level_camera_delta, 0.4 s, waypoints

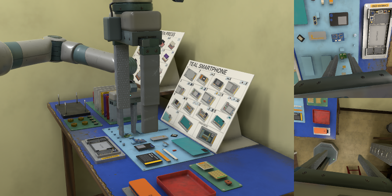R -23 167 548, 0 100 0, 35 0 -94, 128. L -85 462 1257, 0 100 0, -86 0 -51, 42. Base. Camera 1285, 0 25 97, 100 2 0

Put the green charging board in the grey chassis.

R500500500500500500500 L501504499500499499497 B500500500
